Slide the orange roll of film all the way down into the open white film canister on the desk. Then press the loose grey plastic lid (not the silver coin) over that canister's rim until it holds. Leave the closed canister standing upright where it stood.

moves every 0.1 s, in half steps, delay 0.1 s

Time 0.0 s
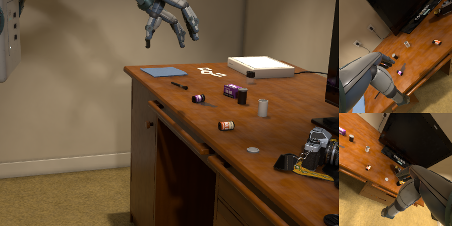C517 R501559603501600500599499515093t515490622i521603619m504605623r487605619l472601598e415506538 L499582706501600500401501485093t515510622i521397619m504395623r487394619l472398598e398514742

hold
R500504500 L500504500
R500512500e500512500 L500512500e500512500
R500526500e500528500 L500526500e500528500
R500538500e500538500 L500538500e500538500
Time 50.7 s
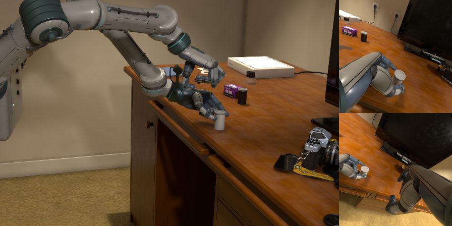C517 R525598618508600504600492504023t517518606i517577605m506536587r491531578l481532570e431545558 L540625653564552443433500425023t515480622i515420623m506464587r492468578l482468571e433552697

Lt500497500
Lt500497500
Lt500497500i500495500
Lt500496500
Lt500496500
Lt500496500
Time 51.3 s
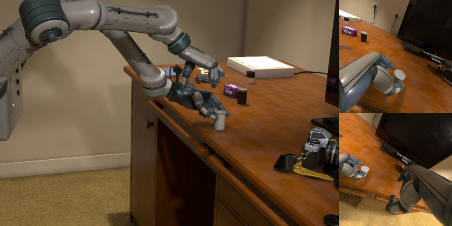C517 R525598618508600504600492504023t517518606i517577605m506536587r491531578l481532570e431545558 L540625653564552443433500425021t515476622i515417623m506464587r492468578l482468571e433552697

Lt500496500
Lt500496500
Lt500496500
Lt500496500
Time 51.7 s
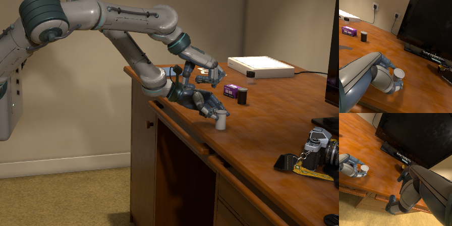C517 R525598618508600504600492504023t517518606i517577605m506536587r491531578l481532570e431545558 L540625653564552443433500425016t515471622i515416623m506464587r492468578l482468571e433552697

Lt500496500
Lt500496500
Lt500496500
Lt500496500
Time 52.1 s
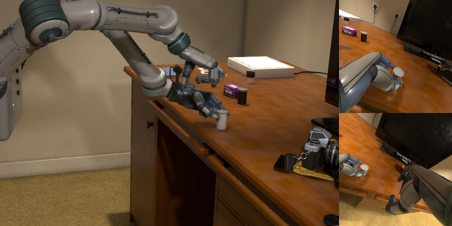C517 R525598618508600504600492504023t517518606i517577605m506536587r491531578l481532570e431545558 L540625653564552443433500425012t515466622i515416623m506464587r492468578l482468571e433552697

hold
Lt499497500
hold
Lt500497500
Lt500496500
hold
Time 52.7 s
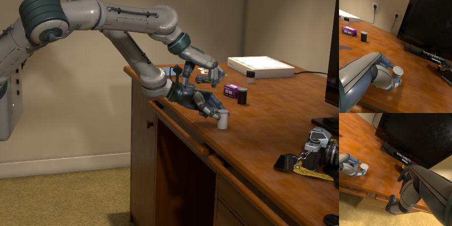C517 R525598618508600504600492504023t517518606i517577605m506536587r491531578l481532570e431545558 L540625653564552443433500425008t515462622i515416623m506464587r492468578l482468571e433552697

Lt500496499
Lt500496499
Lt500496499
hold
Lt500497498i500504500m500500499r500500499l500500499
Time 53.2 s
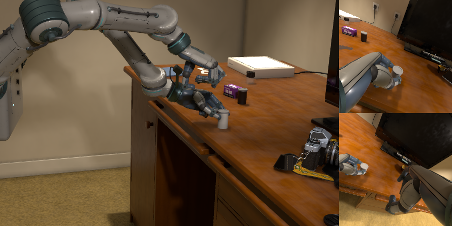C517 R525598618508600504600492504023t517518606i517577605m506536587r491531578l481532570e431545558 L540625653564552443433500425006t515460623i515415623m506464587r492468578l482468571e433552697

Lt501493496i501508500m501502496r500501496l501500497
Lt500495497i500506500l502501496
Lt500493497i500506500m500502496r500501496l502501496
Lm500502496r500501496l501501496
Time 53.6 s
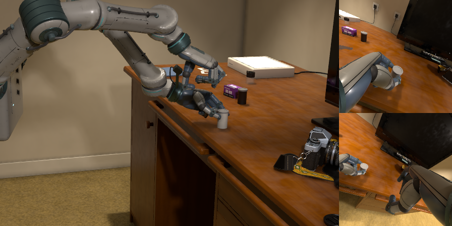C517 R525598618508600504600492504023t517518606i517577605m506536587r491531578l481532570e431545558 L540625653564552443433500425004t515460621i515418623m507464585r492469575l483469567e433552697

L502488501t500492498m500502496r500501496l501501496
L505474503m500502496r500501496
L513476514500498500500m500502496r500501496l501500497
L524486525500496500500i501506500r500501496
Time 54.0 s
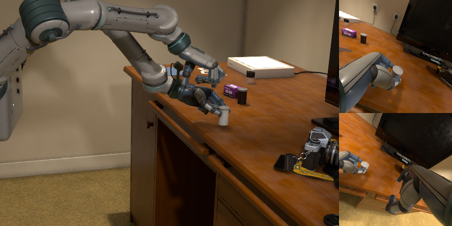C517 R525598618508600504600492504023t517518606i517577605m506536587r491531578l481532570e431545558 L541622654564552444434500425003t515460622i515418623m506465583r492470571l483470563e432551697

L542496543500494500500
L559500557500492500500t501491497m501501496r500500497l500499499
L567500566500490500500
L571498569500490500500i500507500m500501496r499500497
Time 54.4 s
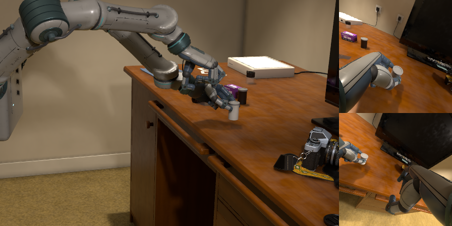C517 R525598618508600504600492504023t517518606i517577605m506536587r491531578l481532570e431545558 L551621664566552447437500422003t515459622i516418623m506465581r492471568l483469560e434554698

L570500571500490500500m500501496r499500497l501500500
L569500568500490500500m500501496
L567500566500490500500m500501496r500500497l501500500
L564498561501492498500m500501496
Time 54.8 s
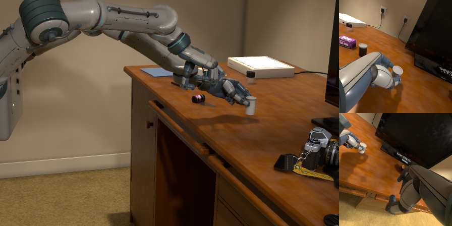C517 R525598618508600504600492504023t517518606i517577605m506536587r491531578l481532570e431545558 L566621679570553451443499418002t516459622i515418623m506466578r492471567l483469559e439563696

L555498550501492498500
L541500538501494498500m500501496
L528510526501496498500
L516522517
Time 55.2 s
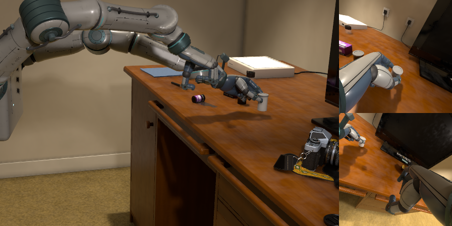C517 R525598618508600504600492504023t517518606i517577605m506536587r491531578l481532570e431545558 L577621690572552455447500415002t516459622i515418623m506467574r492471566l483469559e445581695

L508524508500498500500
L503516503
hold
hold
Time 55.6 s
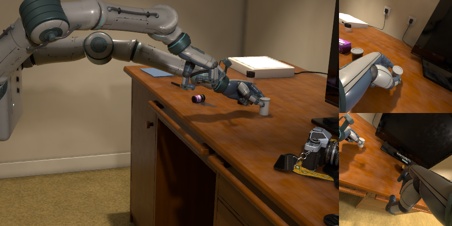C517 R525598618508600504600492504023t517518606i517577605m506536587r491531578l481532570e431545558 L578625691573552455448500415001t516459622i515418623m506467573r492471566l483469559e446585695

L496500491
L492498483
L491498481
L492500485
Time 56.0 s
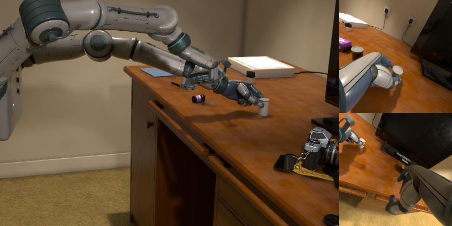C517 R525598618508600504600492504023t517518606i517577605m506536587r491531578l481532570e431545558 L577625688573552455448500415001t516459622i515418623m506467573r492471566l483469559e445583694

L496504493
L499506498
L500506500
hold
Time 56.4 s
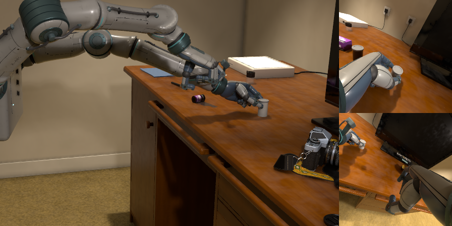C517 R525598618508600504600492504023t517518606i517577605m506536587r491531578l481532570e431545558 L577625687573552455448500415001t516459622i515418623m506467573r492471566l483469559e445581693

Lt499492497
hold
Lt499494498i500506500
Lt500498499i500502500r500500499
Lt500501500i500499500r500500501l500500501
Lt500503500i500497500r499500500l499500500
Lt500505500i500495500r500500499l500500499
Lt499529500i500486498m500499507r500500503l500500502
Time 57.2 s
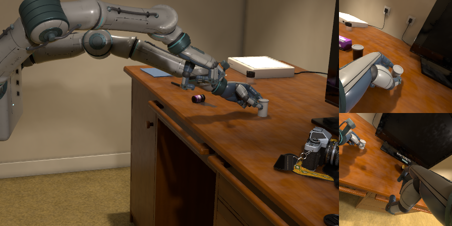C517 R525598618508600504600492504023t517518606i517577605m506536587r491531578l481532570e431545558 L577626687573552455448500415006t516462622i515414623m506467573r492471567l482469559e445581693

Lt499533500i500487497m500498509l501501506
Li500494499m500497509r500500506l500499507
Lt500512499i500503501m500498507r499498508l500499504
Li500507501m500499505l500499503
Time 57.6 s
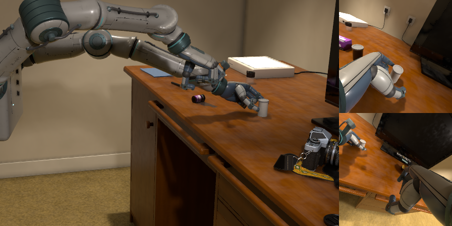C517 R525598618508600504600492504023t517518606i517577605m506536587r491531578l481532570e431545558 L577626687573552455448500415043t515492622i515404621m506465582r492471572l482469564e445581693

Li500506501m500499504r499498505l500499502
Lt500501500r500499502l500499506
hold
hold
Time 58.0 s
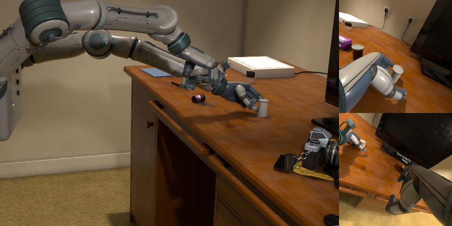C517 R525598618508600504600492504023t517518606i517577605m506536587r491531578l481532570e431545558 L577626687573552455448500415042t515494622i515411622m506464587r491469578l482468568e445581693

hold
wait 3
L482492514
L462484533
L443468549
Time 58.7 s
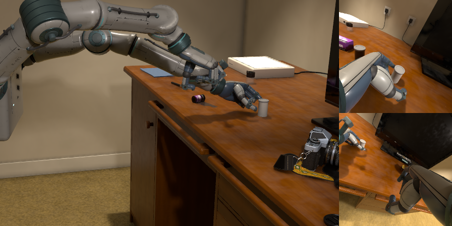C517 R525599618508600504600492504023t517518606i517577605m506536587r491531578l481532570e431545558 L574625689573552455448500415042t515494622i515411622m506464587r491469578l482468570e445578693

L431458550
L427448549499500502500
L428448545
L439456533
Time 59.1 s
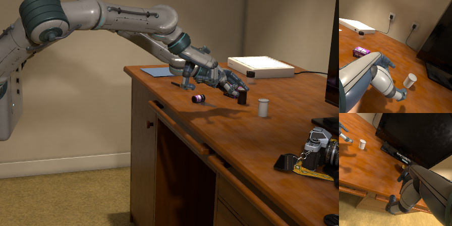C517 R525598618508600504600492504023t517518606i517577605m506536587r491531578l481532570e431545558 L560615700573552456448501415042t515494622i515411622m506464587r491469578l482468570e436559703

L458468524
L479484515
hold
L500500500
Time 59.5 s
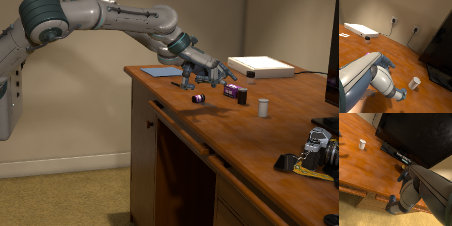C517 R525598618508600504600492504023t517518606i517577605m506536587r491531578l481532570e431545558 L552610704573553456448500415042t515494622i515411622m506464587r491469578l482468570e427550711

hold
hold
hold
hold
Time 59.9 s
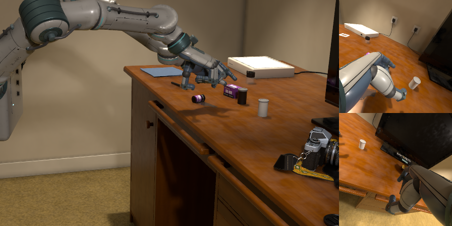C517 R525598618508600504600492504023t517518606i517577605m506536587r491531578l481532570e431545558 L552609704573553456448500415042t515494622i515411622m506464587r491469578l482468570e427550711

hold
hold
hold
hold
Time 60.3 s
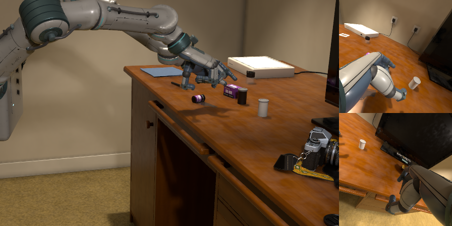C517 R525598618508600504600492504023t517518606i517577605m506536587r491531578l481532570e431545558 L552609704573553456448500415042t515494622i515411622m506464587r491469578l482468570e427550711

done
